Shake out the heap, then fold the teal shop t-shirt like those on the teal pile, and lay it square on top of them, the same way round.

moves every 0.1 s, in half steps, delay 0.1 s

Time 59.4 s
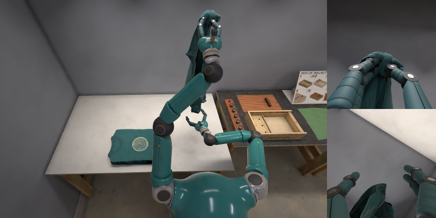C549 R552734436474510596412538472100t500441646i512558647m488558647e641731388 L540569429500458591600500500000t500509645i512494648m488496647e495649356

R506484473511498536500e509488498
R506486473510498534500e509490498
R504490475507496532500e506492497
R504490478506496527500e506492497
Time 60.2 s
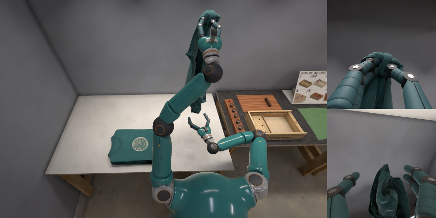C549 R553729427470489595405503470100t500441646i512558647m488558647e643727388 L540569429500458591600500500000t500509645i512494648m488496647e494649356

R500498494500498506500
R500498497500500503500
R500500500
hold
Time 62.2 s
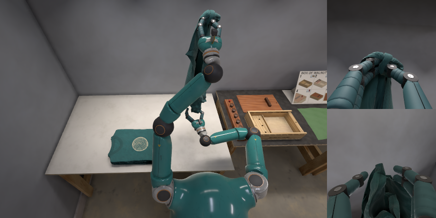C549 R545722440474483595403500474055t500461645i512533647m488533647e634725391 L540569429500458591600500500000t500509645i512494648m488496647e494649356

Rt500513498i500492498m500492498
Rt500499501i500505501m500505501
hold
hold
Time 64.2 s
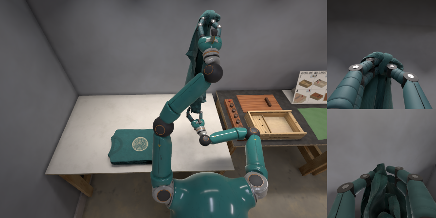C549 R545722440474483595403500474020t500480645i512517647m488517647e634725391 L540569429500458591600500500000t500509645i512494648m488496647e494649356

Rt500505500i500494499m500494499
Rt500505500i500494500m500494500
Rt500505500i500495500m500495500
Rt500505500i500495500m500495500
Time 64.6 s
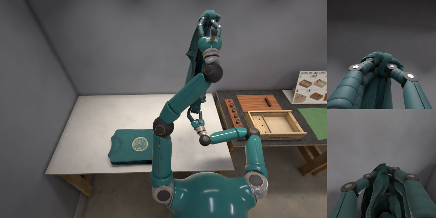C549 R545722440474483595403500474007t500486645i512510647m488510647e634725391 L540569429500458591600500500000t500509645i512494648m488496647e494649356

Rt500505500i500495500m500495500
Rt500505500i500495500m500495500
Rt500505500i500495500m500495500
Rt500506499i500494499m500494499
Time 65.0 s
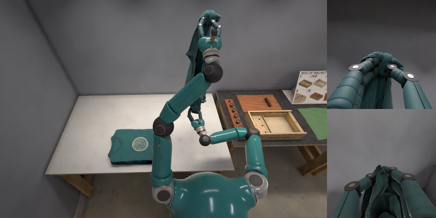C549 R545722440474483595403500474000t500490647i512506648m488506648e634725391 L540569429500458591600500500000t500509645i512494648m488496647e494649356

Rt500508496i500493497m500493497
Rt500522488i500483491m500483491
Rt500532480i500474485m500474485
Rt500533478i500473484m500472484
R501500501
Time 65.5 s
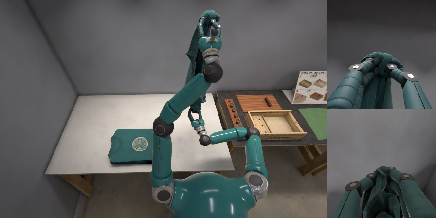C549 R545722440474483595403500474000t500492645i512502646m488505647e634725391 L540569429500458591600500500000t500509645i512494648m488496647e494649356

hold
R503500500i500476485
hold
R503500500
hold
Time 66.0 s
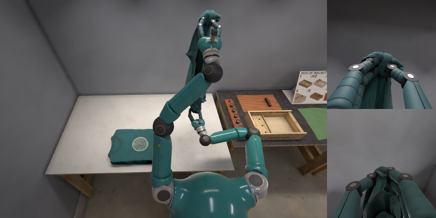C549 R546722440474483595403500474000t500492645i512502646m488505647e635725391 L540569429500458591600500500000t500509645i512494648m488496647e494649356

hold
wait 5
R515492502502500496500 L486506502
R532480506500500492500 L470514503497500500500
R548468511502502487500 L452524506493502501500
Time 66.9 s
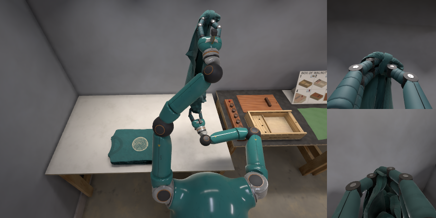C549 R548721441474483595403502474000t500492645i512502646m488505647e638723390 L538570429500458591600500500000t500509645i512494648m488496647e491650357

R559458512504504483500e562452473 L442532507493504501500
R566450510504504480500e566442465 L431540511492504500500
R570444512502504479500e569440457 L429546511490504501500
R569440511502504479500e566442451 L430550509489502502500
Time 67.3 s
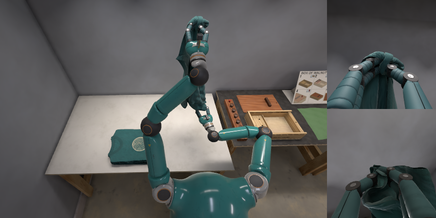C549 R561712443474484595404515476000t500492645i512502646m488505647e652712383 L525577431502463593600500498000t500509645i512494648m488496647e474655359

R565434509504504478500 L434556511487502501500
R559426506504502475500 L440560511489504499500
R552428504506502473500 L443566514489504499500
R550422501509504471500 L445570514487506501500
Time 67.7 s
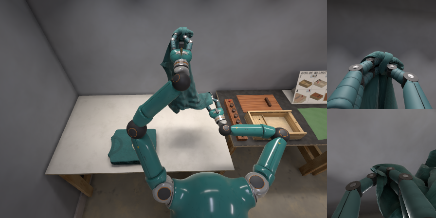C549 R575697445473486595408533479000t500492645i512501646m488505647e664701371 L512590433505471596600500495000t500509645i512494648m488496647e458662359

R545420499512502468500 L451572514487506501500
R541420498512502468500 L454574515487506501500
R540418499511502471500e521460452 L457578515489506502500
R535418500511502471500 L458580516489506502500e442540477
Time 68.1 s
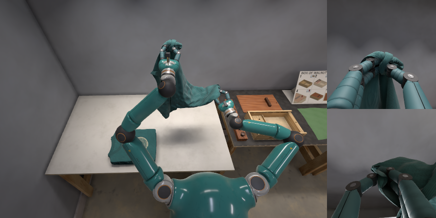C549 R584680445472485595418555484000t500492645i512501646m488505647e670692360 L501606436509480598600500491000t500509645i512494648m488496647e445671357

R533416500511500471500 L461582514487506501500
R530416497511500471500 L467582514487506501500
R526416498510502469500 L472586514487506501500
R518414500512502468500 L478588512489506502500
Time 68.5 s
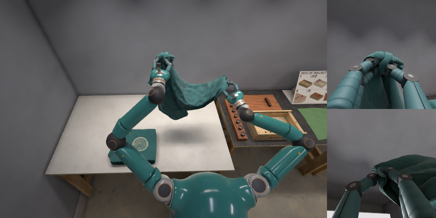C549 R591662445468483593432573490000t500493645i512500646m488505647e672686353 L493625439513488598599500487000t500509645i512494648m488496647e434680352

R511412498513502470500 L484588509487506504500
R506412497514504471500 L490588507486508502500
R497410497514504474500 L498590504486508502500e472524472
R490412495515506475500e472460501 L504590504484508503500e477518475
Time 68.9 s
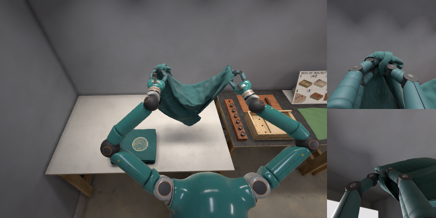C549 R593643445467482592450586499000t500493645i512500646m488505647e669680352 L491644441519498598598500481000t500509645i512494648m488496647e427686347

R485410495515508475500e467458505 L507588505484510503500
R481410493515508478500e464468517 L508590503486510505500
R475412493515506478500e462476526 L510590505486508505500
R472416493515506478500e458476528 L512592505484508503500
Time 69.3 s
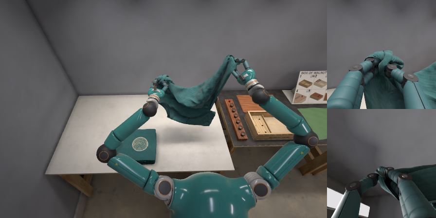C549 R589624444467477592465593511000t500493645i512500646m488505647e661673355 L492664442525509596597501475000t500509645i512494648m488496647e424690343

R469414493517506480500e452472524 L515586502487510504500
R466418493518508478500e448474526 L518590502486510505500
R462418491517508477500e443476527 L521586502484510503500
R461424492517508480500e441474521 L525586501486510502500
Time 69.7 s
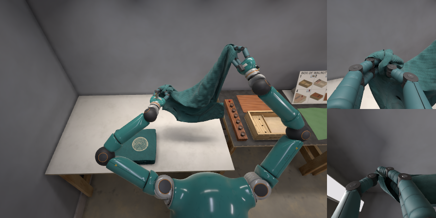C549 R582605443468471590482595524000t500493645i512499645m488505647e650667360 L496683442531520593595501469000t500509645i512494648m488496647e422693342

R459428494516508485500e438474518 L530588500487510504500
R455432492515508489500e435476518 L538582498488510505500
R451436490513508491500e433472512 L548576497490510507500
R448444493513508491500e430474509 L555572496491512505500
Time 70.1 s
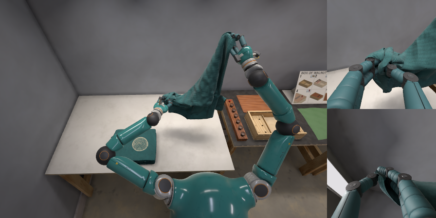C549 R573590442469466589494594534000t500493645i512499645m488505647e636661364 L503702442537529588592500462000t500509645i512494648m488496647e423695346

R447448492513506494500e429482511 L558568493490510504500
R451456493512506495500e433484506 L554556494491508502500
R456466494509506495500 L548546494494508503500
R468474494507504496500 L538534495494506503500
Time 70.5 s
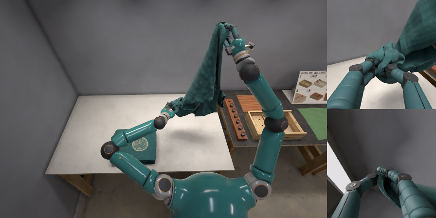C549 R562580441472460587501591542000t500493645i512499645m488505647e622657365 L515715441542535584589500455000t500509645i512494648m488496647e427698355

R478482496506502497500 L527522497
R489490499 L516512499499502501500
hold
R500500500
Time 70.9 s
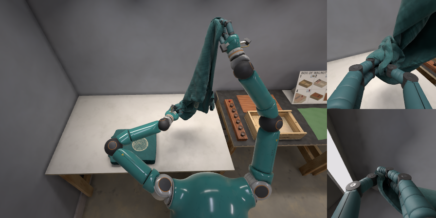C549 R558576440472458586504589545000t500493645i512499645m488505647e618655364 L520720440543537582588500453000t500509645i512494648m488496647e428699358

hold
hold
hold
hold
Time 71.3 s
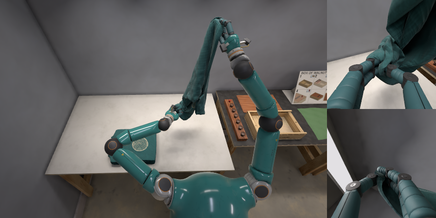C549 R558576440472458586503589545000t500493645i512499645m488505647e618656364 L520720440543538582588500453000t500509645i512494648m488496647e428699358

hold
hold
hold
hold
